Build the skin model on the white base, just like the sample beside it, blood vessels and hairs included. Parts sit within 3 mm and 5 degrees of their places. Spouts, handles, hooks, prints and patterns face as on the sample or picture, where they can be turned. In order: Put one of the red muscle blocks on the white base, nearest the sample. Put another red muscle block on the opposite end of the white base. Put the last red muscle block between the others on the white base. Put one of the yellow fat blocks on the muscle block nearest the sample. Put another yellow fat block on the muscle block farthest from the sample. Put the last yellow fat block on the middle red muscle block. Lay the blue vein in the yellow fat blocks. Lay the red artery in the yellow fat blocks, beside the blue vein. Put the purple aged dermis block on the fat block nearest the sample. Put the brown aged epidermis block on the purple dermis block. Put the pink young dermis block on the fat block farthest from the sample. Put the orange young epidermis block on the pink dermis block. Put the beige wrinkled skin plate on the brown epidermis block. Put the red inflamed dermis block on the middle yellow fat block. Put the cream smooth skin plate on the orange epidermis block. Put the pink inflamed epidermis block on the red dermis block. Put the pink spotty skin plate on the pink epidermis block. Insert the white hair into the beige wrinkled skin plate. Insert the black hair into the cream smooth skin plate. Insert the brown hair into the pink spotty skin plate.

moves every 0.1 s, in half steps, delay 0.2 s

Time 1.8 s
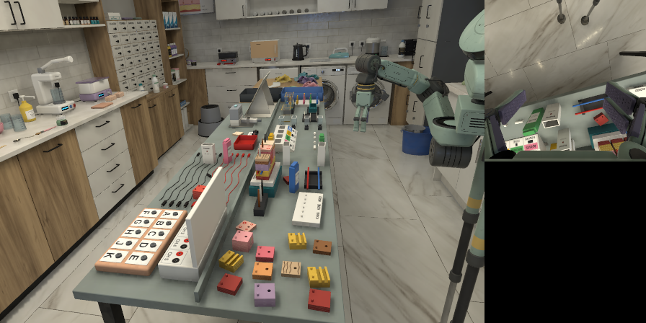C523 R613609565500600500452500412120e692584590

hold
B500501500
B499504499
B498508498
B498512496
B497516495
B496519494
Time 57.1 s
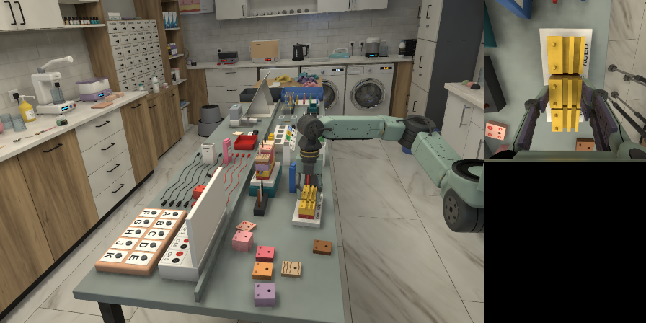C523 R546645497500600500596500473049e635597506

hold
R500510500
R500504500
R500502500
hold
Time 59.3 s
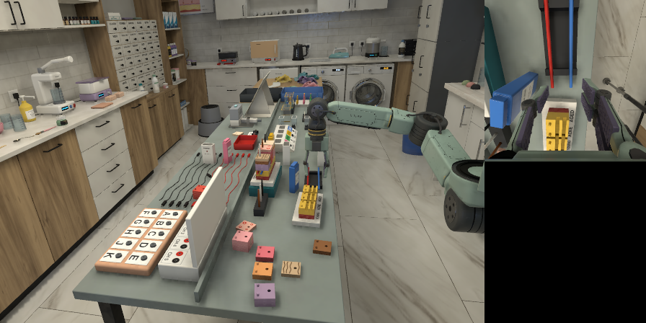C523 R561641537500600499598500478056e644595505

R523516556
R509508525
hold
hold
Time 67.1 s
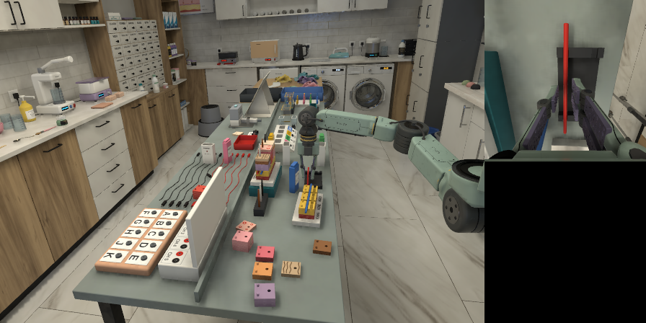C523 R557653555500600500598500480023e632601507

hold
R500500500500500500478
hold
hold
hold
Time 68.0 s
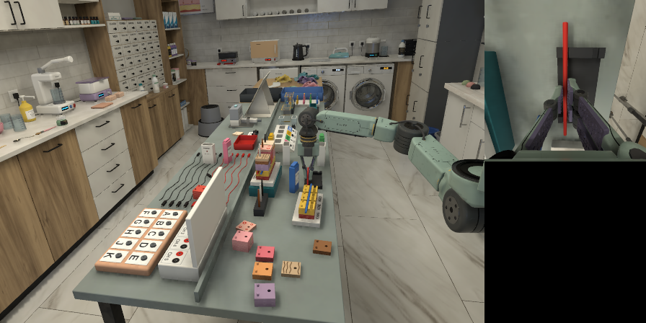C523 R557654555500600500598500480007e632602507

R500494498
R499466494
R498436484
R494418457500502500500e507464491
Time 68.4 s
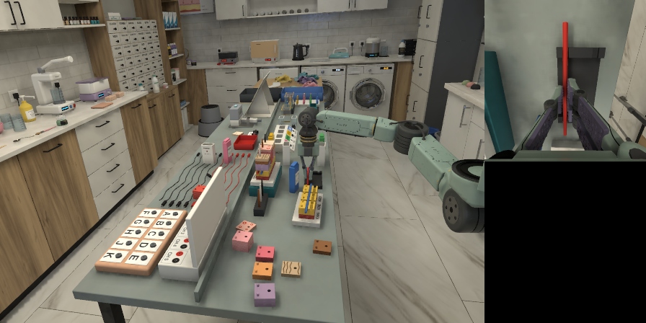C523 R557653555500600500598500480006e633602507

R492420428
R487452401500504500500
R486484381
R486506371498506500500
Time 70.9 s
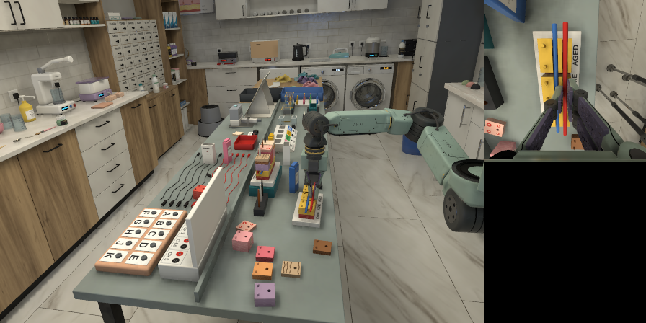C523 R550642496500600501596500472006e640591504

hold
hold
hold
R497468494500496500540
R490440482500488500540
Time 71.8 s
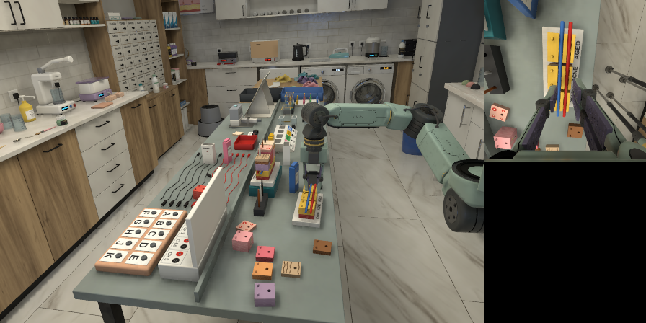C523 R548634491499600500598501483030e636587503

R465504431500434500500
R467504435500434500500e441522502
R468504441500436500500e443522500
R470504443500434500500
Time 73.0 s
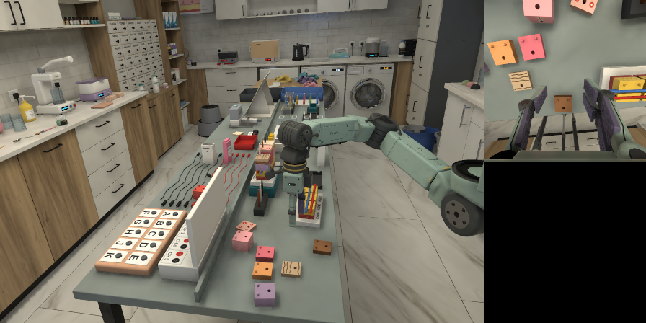C523 R527635450500600500527500596062e601591499

R473506448500436500500
R473506448500436500500
R470508443500434500500
R470510443500434500500e452500469
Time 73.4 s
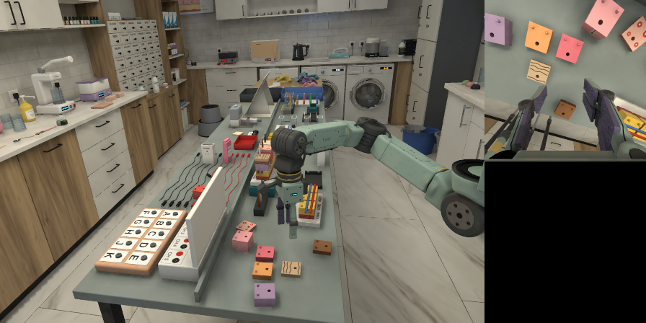C523 R521636439500600500478499598062e590593494

R470510441500434500500e458486466
R470510441500436502500e457492464
R468514439500434502500e449514463
R464518436500436500500e445520458
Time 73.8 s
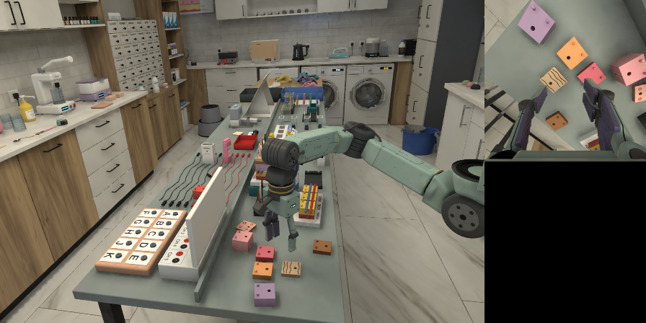C523 R514638426500600500434500575062e579593487

R463522430500436500500
R462524424500436500500
R465524431500448500500
R470522443500462502500
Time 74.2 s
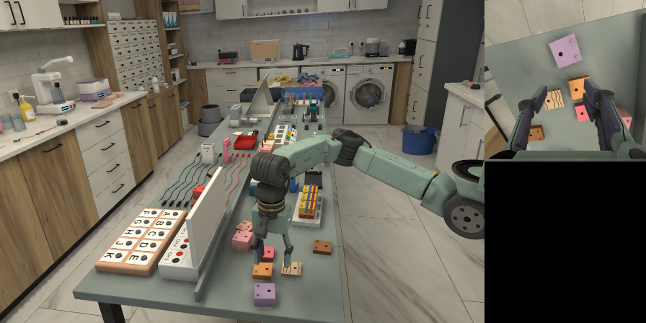C523 R507642412500600500406500535062e567596477

R482512467500478502500
hold
hold
hold
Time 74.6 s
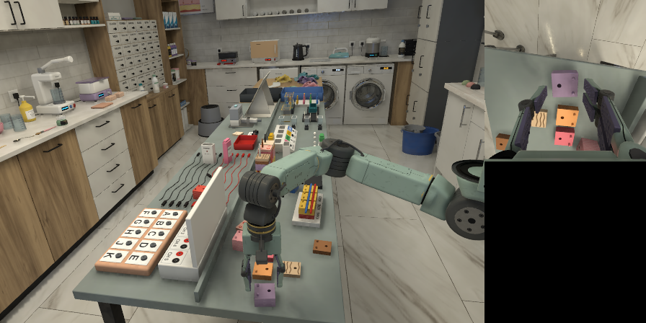C523 R501646400500600501400500506062e559599468

R502516500498502500500
R502532500
R502534500498500500500
R500524500
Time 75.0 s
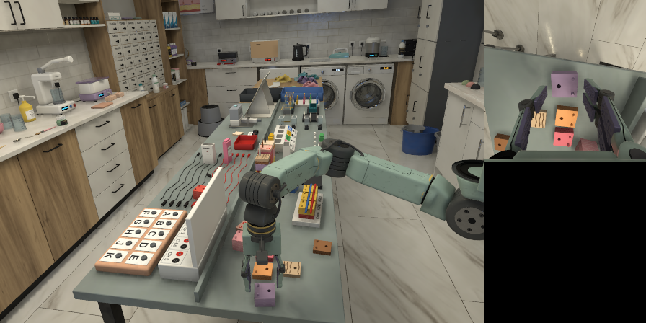C523 R501647400500600500400500506062e559600468

R500520500
R500518500
R500510500
hold
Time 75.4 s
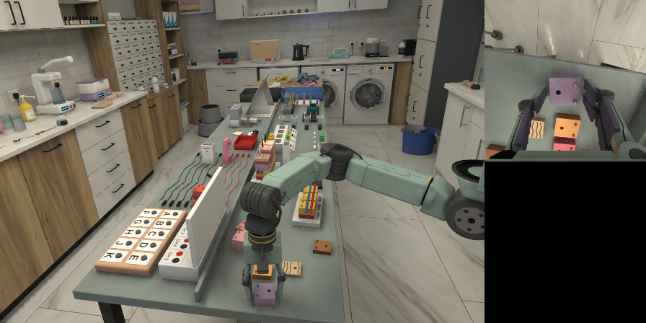C523 R501654400500600499400500506062e559603469

hold
R500500500500500500460
R500500500500500500460
R500500500500500500460
R500500500500500500460
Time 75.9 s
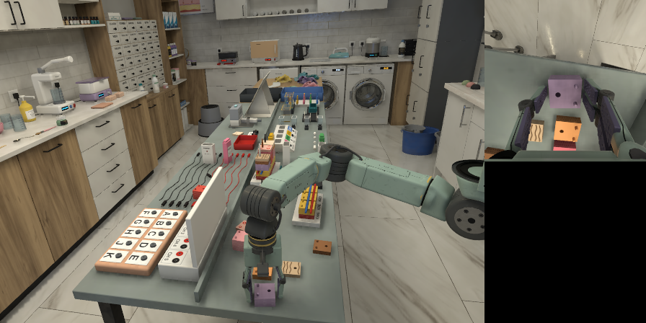C523 R501655400500600499400500506062e559604469

R500500500500500500460
R500500500500500500490
R500500500500500500490
R500500500500500500490
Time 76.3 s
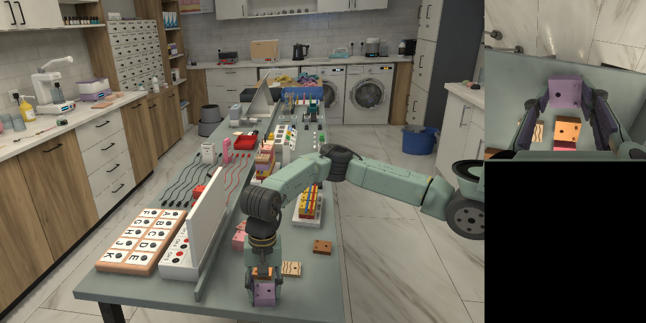C523 R501655400500600499400500506050e559604469

R502494502
R508470513
R516444532
R527440564500504500500
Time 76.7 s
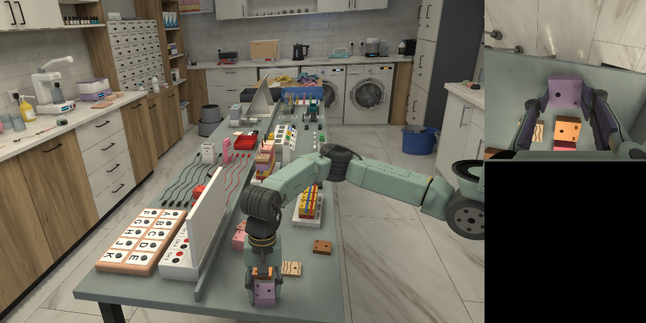C523 R501655400500600499400500506049e559603469

R542452593
R550468608500506498500
R553480612500506498500e591472571
R554484619500508498500e602472569
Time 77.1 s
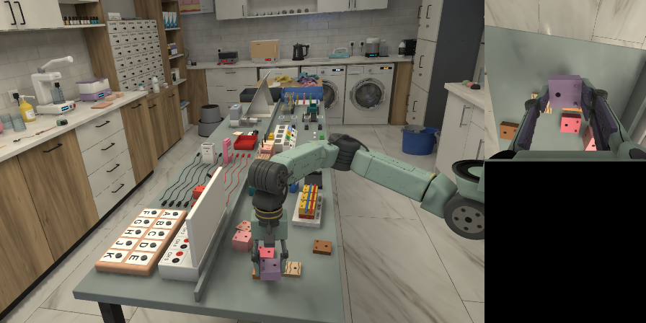C523 R507643413499600499400499508049e568598479

R552484616500508498500
R552486616500508498500
R553486614500508498500
R554484619500508500500e604482535
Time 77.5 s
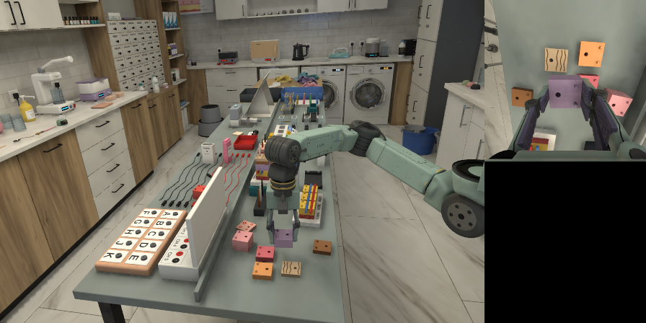C523 R518639438499600499401499513049e588595494

R554484617500508500500e604474525
R554488617502508498500
R552492618502508498500
R552496616500508500500
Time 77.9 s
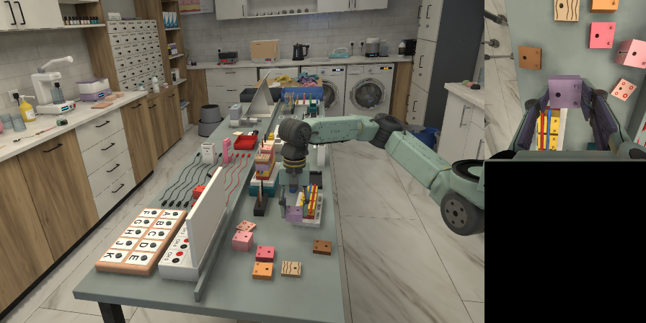C523 R530636463499600499402499519049e610592502

R552500616500508500500e583484501
R554502617500508498500e575480496
R551502612502506498500e559498498
R542508591502504500500e542512502
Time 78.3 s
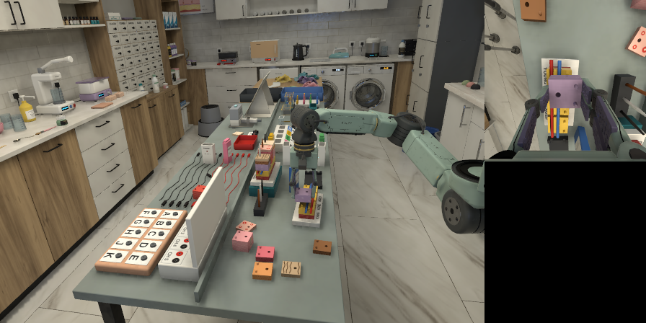C523 R541635489499600498403500525049e629593505

R531512571
R515508536
hold
hold
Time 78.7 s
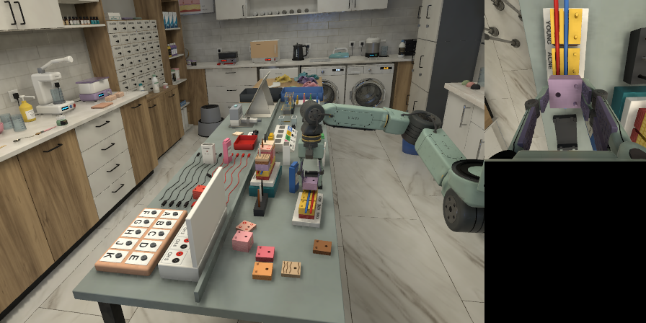C523 R550637509499600499404500528049e639594505

R500500498500502500500
hold
hold
R496502499
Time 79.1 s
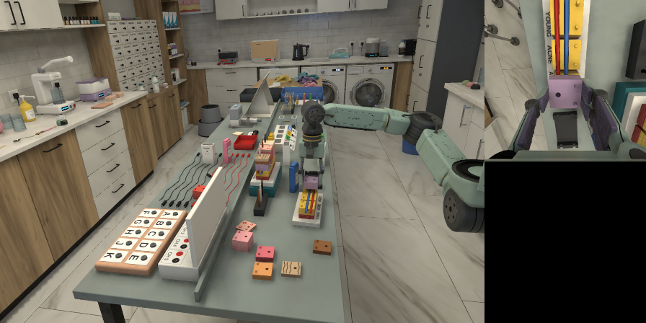C523 R551637511500600499404500528049e639594505

R496506499500498500500
R498512500
R498514500
R500516500
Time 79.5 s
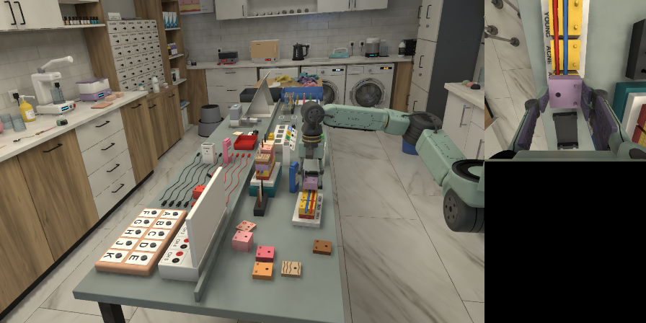C523 R550638511500600499404500528049e639594505

R500518500
R500516500
R500512500
R500506500
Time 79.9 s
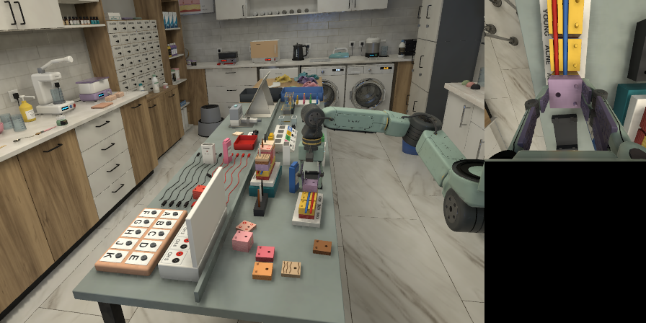C523 R550640511499600500404499528049e639595505

R500502500
hold
hold
R500502500500500498513
hold
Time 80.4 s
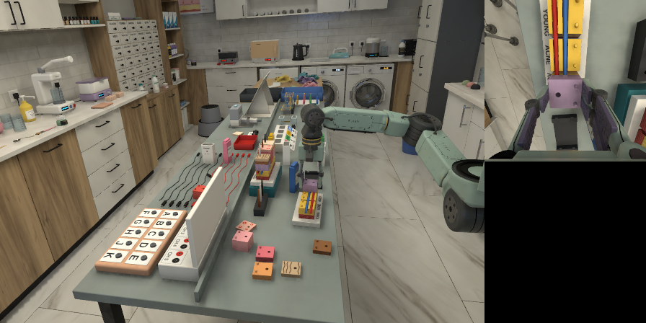C523 R550640511499600500404500528049e639595505

hold
hold
R500498500
hold
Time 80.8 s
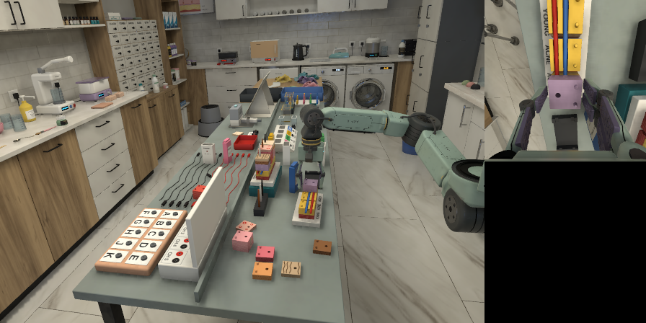C523 R550640511500600500404500528062e639595505

R498484498
R499456494
R498444471
R497456437
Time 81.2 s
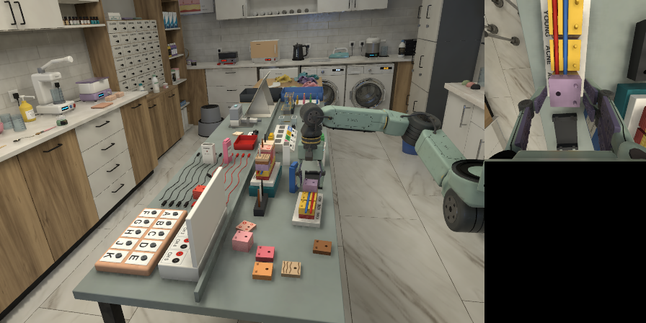C523 R550639510500600500404500528062e639594505

R495484408
R493510394
R491528388500502500500
R492532384
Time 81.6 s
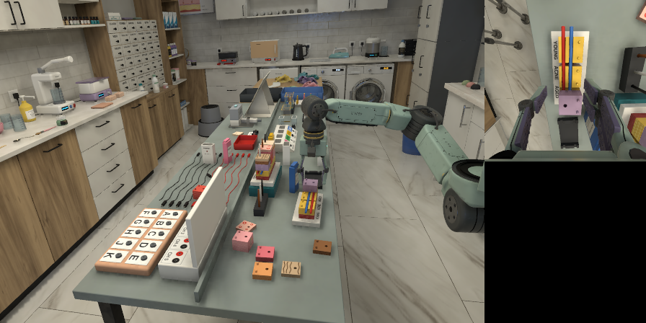C523 R550631495500600500404500528062e638589504

R494532384
R494534384
R493534388
R493534388
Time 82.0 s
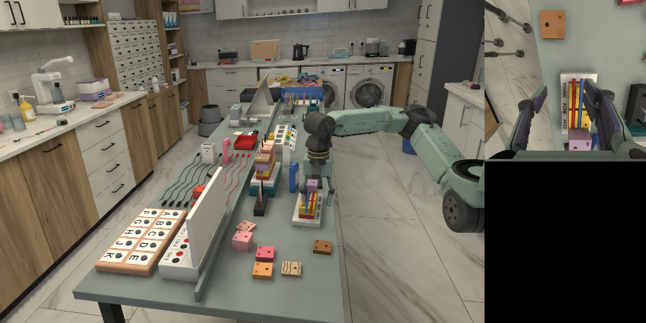C523 R548637471500600501404500529062e632588503

R493530402
R495528421
R495518449e464512499
R497508479498502500500
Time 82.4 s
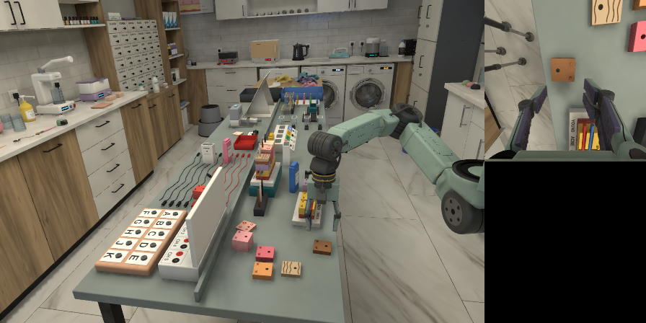C523 R547644448500600501404500529062e621585502

hold
hold
R500520502498500502500
R499540504
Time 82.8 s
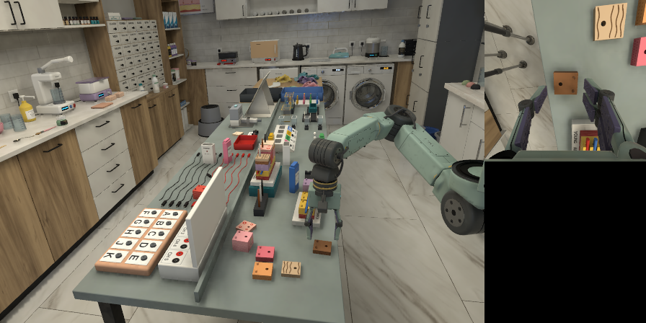C523 R547646444500600500404500530062e616587501

R499542504
R502534500
R500524500
R500518500
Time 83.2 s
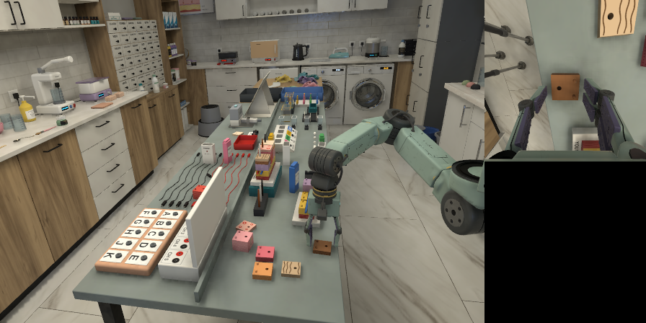C523 R547653444500600499404500530062e616590503

R500510500
hold
R500500500
hold
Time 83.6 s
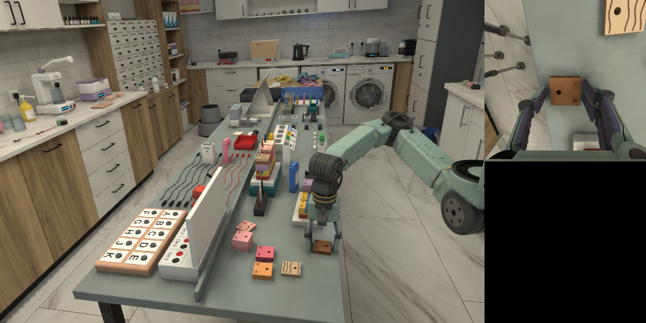C523 R547657444500600499404500530062e616592503

R500500500500500500460
R500500500500500500460
R500500500500500500460
R500500500500500500460
R500500500500500500460
R500500500500500500490
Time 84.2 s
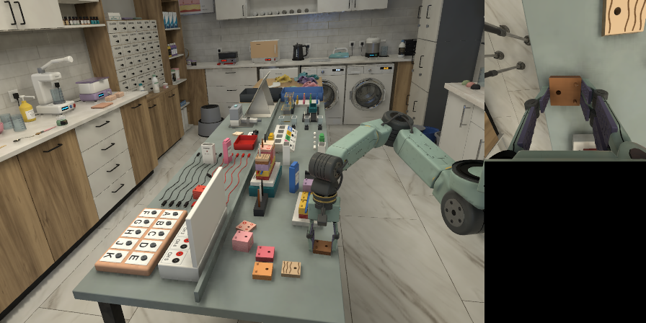C523 R547657444500600499404500530050e616592503

R500500500500500500490
R500500500500500500490
R500496502
R502476516
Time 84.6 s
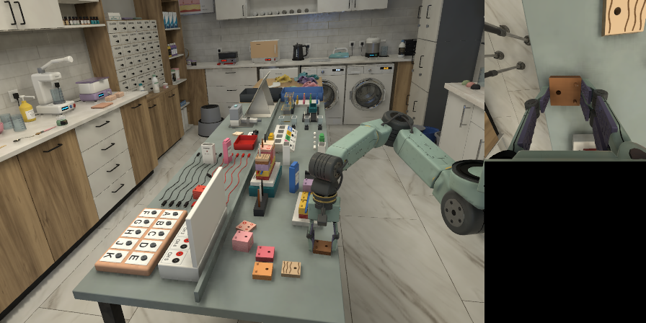C523 R547657444500600499404500530049e616592503

R502452533
R502434555
R504430573
R506434590
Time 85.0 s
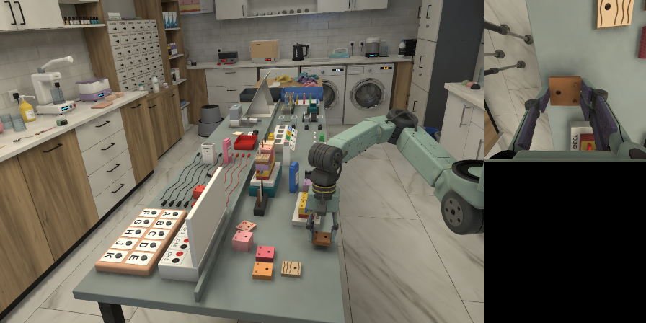C523 R547649449499600499404500529049e619590503

R506444600
R507458606502498500500
R507470612
R507478612
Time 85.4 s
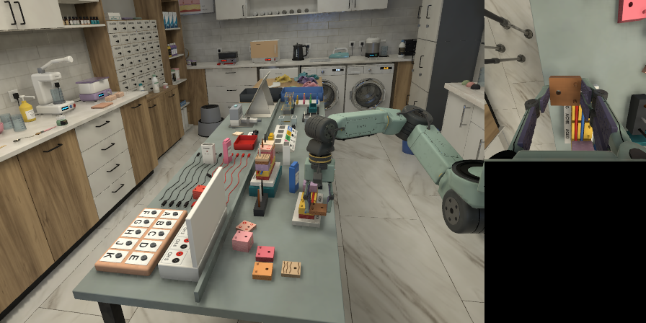C523 R548636469499600499404500529049e630589503

R506478614
R507484610
R507492606
R506502590502498500500
